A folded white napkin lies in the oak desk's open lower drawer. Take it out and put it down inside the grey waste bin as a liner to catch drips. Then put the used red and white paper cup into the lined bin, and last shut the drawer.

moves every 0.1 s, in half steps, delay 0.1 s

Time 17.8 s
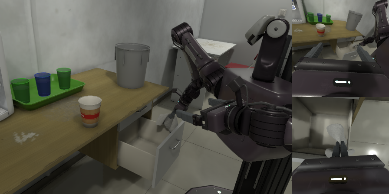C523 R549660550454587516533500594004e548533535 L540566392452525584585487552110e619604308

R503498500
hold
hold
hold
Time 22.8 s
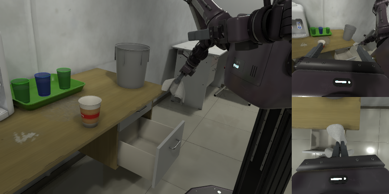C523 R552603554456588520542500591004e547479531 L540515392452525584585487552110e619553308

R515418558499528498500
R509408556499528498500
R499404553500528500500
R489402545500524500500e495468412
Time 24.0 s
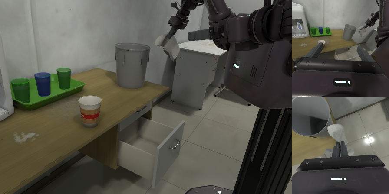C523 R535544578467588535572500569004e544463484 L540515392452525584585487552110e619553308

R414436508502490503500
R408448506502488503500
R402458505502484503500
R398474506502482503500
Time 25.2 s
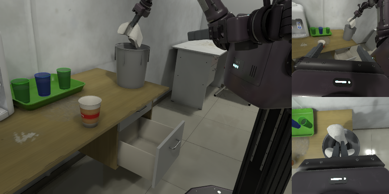C523 R482534583454586524546500589004e540467497 L539515392452525584585487552110e619553308

R497502500500498500500
R500502500
hold
hold
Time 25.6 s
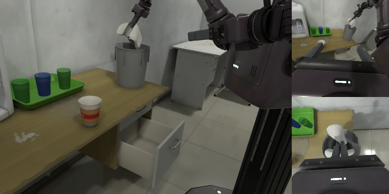C523 R481535583454586523545500589004e540467497 L540515393452525584585487552110e619553308

hold
hold
hold
hold
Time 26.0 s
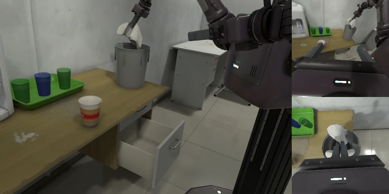C523 R481535583454586523545500589004e540467497 L540515393452525584585487552110e619553308

R504496499
hold
hold
hold
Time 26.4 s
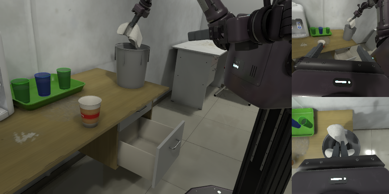C523 R481535583454586523545500589004e540467497 L540515393452525584585487552110e619553308

hold
hold
hold
hold
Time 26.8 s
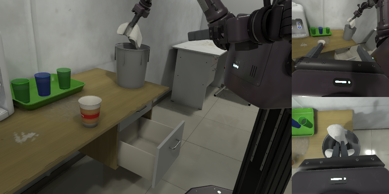C523 R481535583454586523545500589004e540467497 L540515393452525584585487552110e619553308

hold
hold
hold
hold
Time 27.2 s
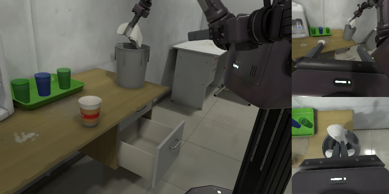C523 R481535583454586523545500589004e540467497 L540515393452525584585487552110e619553308

hold
hold
hold
hold
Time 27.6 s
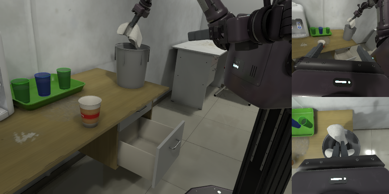C523 R481535583454586523545500589004e540467497 L540515393452525584585487552110e619553308

hold
hold
R502512499499500498500
R502530499498500497500
R503552498495500494500
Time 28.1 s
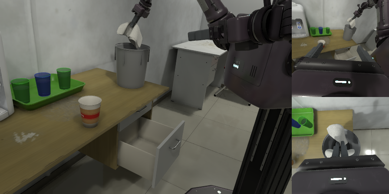C523 R481537583455586523545500589004e539468498 L540515392452525584585487552110e619553308

R503570498495500489500
R502578496495502489500
R502578496495502489500
R503576498495500489500
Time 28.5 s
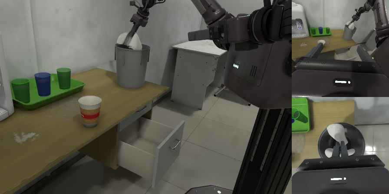C523 R481553583462590519546500589004e533475501 L539515393452525584585487552110e619553308

R504574499495500489500
R503572498495500489500
R502568496494500492500
R503564498495500494500e485528521
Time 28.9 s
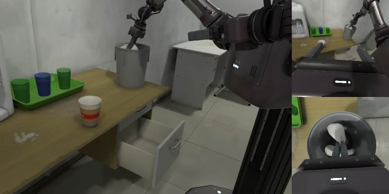C523 R481568582469594516546500589004e529480504 L540515393452525584585487552110e619553308

R502562499497500492500e487528519
R502560499497500492500
R503558500498500494500
R502554499498500497500
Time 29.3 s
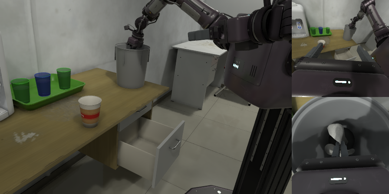C523 R481584582475596512546500589004e525489510 L540515393452525584585487552110e619553308

R503552498498500497500
R503550498
R502548499499500498500
R502542499
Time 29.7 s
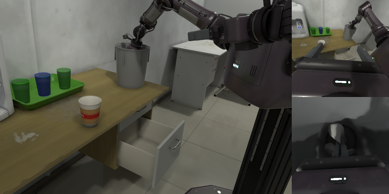C523 R481597582478597511546501589004e523496513 L540515393452525584585487552110e619553308

R502536499500500500540
R502524499500500500540
R502510499500500500540
R502500499500500500540
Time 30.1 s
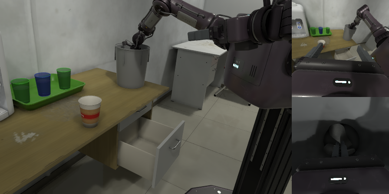C523 R481604582479597510546501589004e522499514 L539515393452525584585487552110e619553308

R503498498500500500540
R503498498500500500540
R502498499500500500537
hold
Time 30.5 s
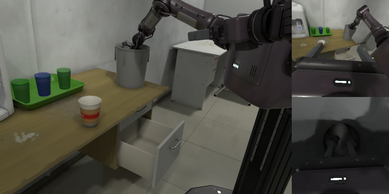C523 R481604582479597510546501589050e522500514 L540515393452525584585487552110e619553308

hold
hold
hold
hold
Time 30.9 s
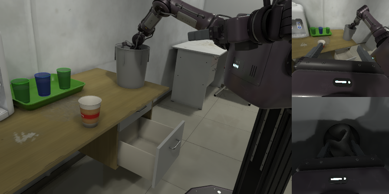C523 R481604582479597510546501589065e522500514 L540515393452525584585487552110e619553308

hold
hold
R503478500
R503456500
R502438496501500502500
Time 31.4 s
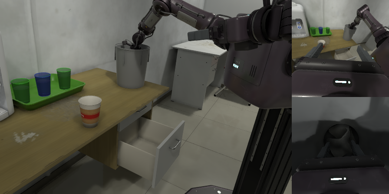C523 R481601582479597510546501589065e522499514 L539515393452525584585487552110e619553308

R502428496
R502418499502500503500
R500412500502500506540
R500404497503498508540
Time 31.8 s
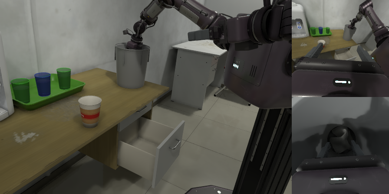C523 R481582582476596512546501589065e525488509 L540515393452525584585487552110e619553308

R498396494504494509540e529446479
R496396481503482508540
R492402466503472508528
R488422447502468506500
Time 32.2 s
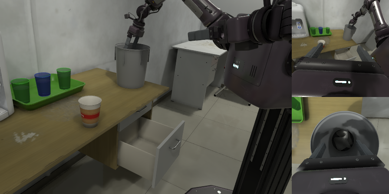C523 R480563579469595512537501593103e530479505 L540515393452525584585487552110e619553308

R484440435502466506500
R482456424502464506500
R483472416501464504500
R481482410498462504500
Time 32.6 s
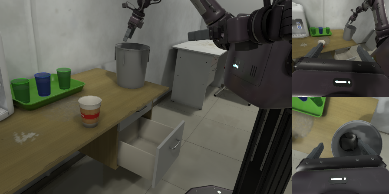C523 R476550564463593504511500599110e534472496 L540515393452525584585487552110e619553308

R480492405498462504500
R479500401500464503500
R480508398500464503500e505496452
R479516394498464504500e516488464
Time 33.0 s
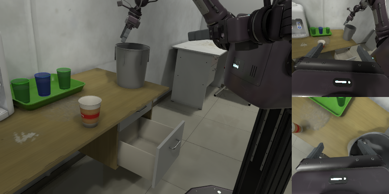C523 R470550539461592491478500598110e535471483 L540515392452525584585487552110e619553308

R480518395498466504500e512492466
R481522397498466504500e502504462
R479528397500466503500e493512460
R480530398498468501500
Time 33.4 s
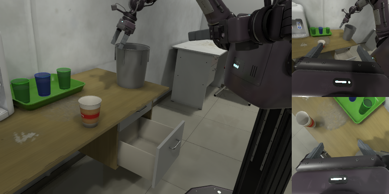C523 R466555516463591481453500589110e536471474 L540515392452525584585487552110e619553308

R481532400497468502500
R482536401498468504500
R482536401500470503500
R481538403498470501500
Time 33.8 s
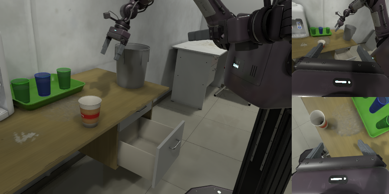C523 R461562496466590472436500576110e535474468 L540515392452525584585487552110e619553309

R481542403497468502500
R483544406497468502500
R483544406497468502500e483530487
R483546409497466502500
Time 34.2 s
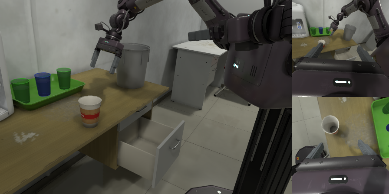C523 R457572474474589463419500558110e532480461 L540515392452525584585487552110e619553309

R484544417497466502500
R489536438497472502500
R496524461497478502500
R499512481498486501500
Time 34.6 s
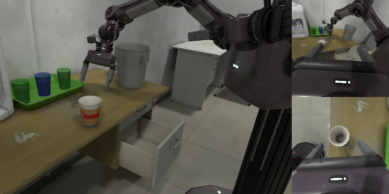C523 R454581457482588456407500538110e527488459 L539515392452525584585487552110e619553308

R499504496500494500500
R503502500500498500500
R503500500498498501500
hold
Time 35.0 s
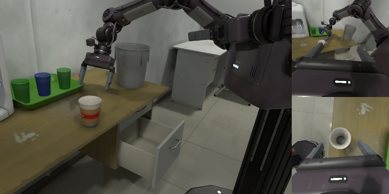C523 R453583455484588455406500533110e526490460 L540515392452525584585487552110e619553308

hold
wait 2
R500500503
hold
hold
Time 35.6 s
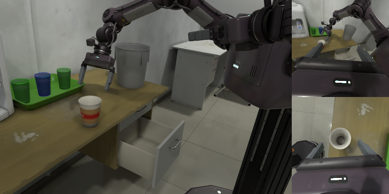C523 R453583455484588455405499532110e526490460 L540515392452525584585487552110e619553308

R502498503
hold
R501500502
R501512494500498500500
R499526488
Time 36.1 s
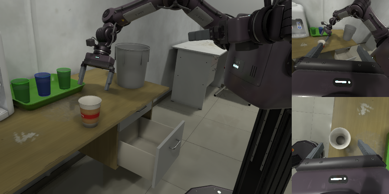C523 R453583455484588455405499532110e526490460 L540515392452525584585487552110e619553308

R497538482502498499500
R496544481502498499500
R496544481500498500500
R496542481500498500500
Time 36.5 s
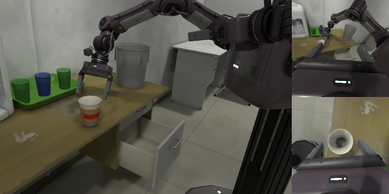C523 R452592451486588455405500531110e523495459 L540515392452525584585487552110e619553308

R499540481502498499500
R498536484
R499526488501498502500
R500518493e494524495
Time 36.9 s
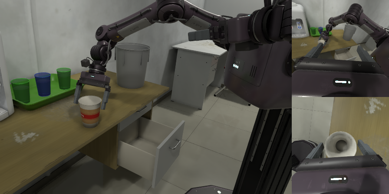C523 R451601447487589456404500529110e521502458 L540515392452525584585487552110e619553308

R500508497e497520492
hold
hold
R502498503500500500497
hold
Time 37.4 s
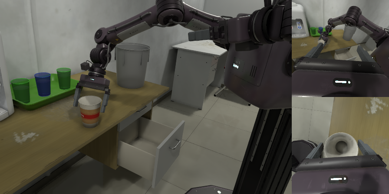C523 R451603446487589456404500529110e521504456 L540515392452525584585487552110e619553309

hold
R501498502500500500497
R501498502500500500497
hold
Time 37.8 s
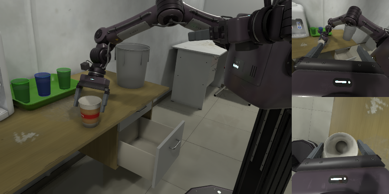C523 R451603446487589456404500529104e521504456 L540515392452525584585487552110e619553309

R501500502500500500497
hold
R502498503498500501497
hold
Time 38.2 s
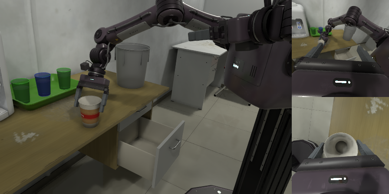C523 R451603446487589456404500529098e521505457 L540515392452525584585487552110e619553309

R503498500500500500497
hold
R501498502500500500497
hold
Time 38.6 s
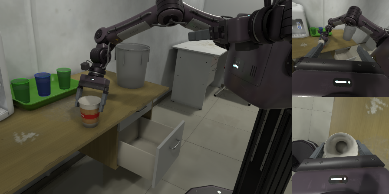C523 R451603446487589456404500529092e521504456 L540515392452525584585487552110e619553309

R502500503500500500497
hold
R501500502500500500497
hold
R501500502500500500497
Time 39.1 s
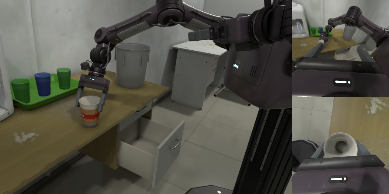C523 R451603446487589456404500529088e521504457 L540515392452525584585487552110e619553309

R503500500500500500497
R504500502500500500497
R502500503498500501497
R501500502498500501497
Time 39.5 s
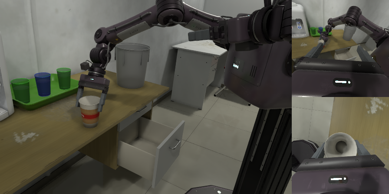C523 R451603446487589456404500529086e521504457 L540515392452525584585487552110e619553309

R501500502500500500497
R501498502500500500497
R501486504500502500497
R502468509500506500497
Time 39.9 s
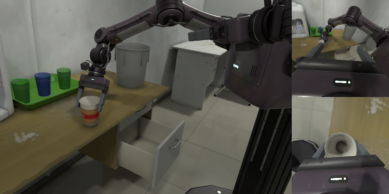C523 R451603446487589455404500529084e521504457 L540515392452525584585487552110e619553309

R505442521498514501497
R509426536498522501500
R511418552498526501500
R510420565500528500500
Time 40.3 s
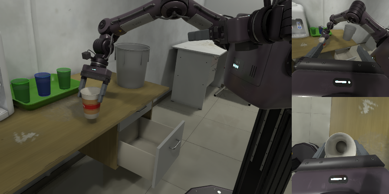C523 R452589452481588457409500541082e527493455 L540515392452525584585487552110e619553309

R512424573499528498500e522448516
R512428578497530500500
R514432584498530501500
R517436584498530501500
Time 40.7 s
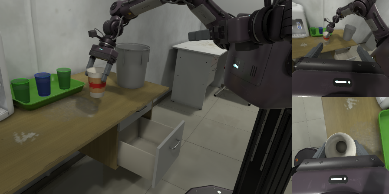C523 R454574466472588461419500559082e531484457 L540515392452525584585487552110e619553309

R517440587498530501500
R516442590500530500500
R516446590500530500500e516470528
R517448591500532500500
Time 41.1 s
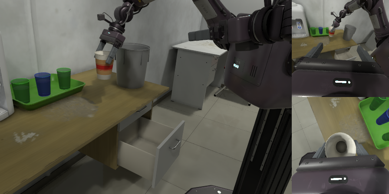C523 R457559488462587469437500578082e536475463 L540515392452525584585487552110e619553309

R517448594498532501500
R518452596500532503500
R519456597501532502500
R519458597500532500500
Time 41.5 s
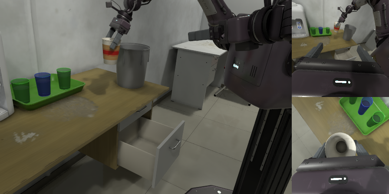C523 R461548509454587479458500591082e539470469 L540515392452525584585487552110e619553308

R519460600500534503500e508482538
R520462602501534502500e510484537
R520466602501534502500e504488536
R520468602500534503500
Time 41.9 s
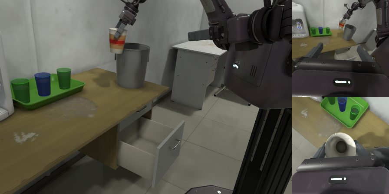C523 R465540531450586492483500599082e541466478 L540515392452525584585487552110e619553308

R521474603500536503500
R522478605501536502500
R522480605501536502500
R523484602501536502500
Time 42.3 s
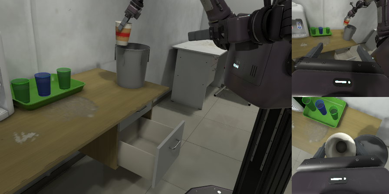C523 R470534554448585506511500599082e541465487 L540515392452525584585487552110e619553309

R525492601501536502500
R523496595501534502500
R519500580501530502500e499506536
R515502561501522502500
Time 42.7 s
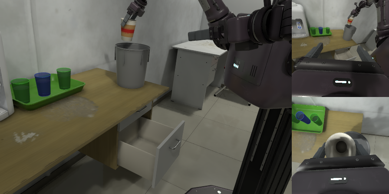C523 R474533576451585519537500593082e540466496 L540515393452525584585487552110e619553308

R510500535501514502500
R506500515
R504498505502502499500
R504498505502502499500
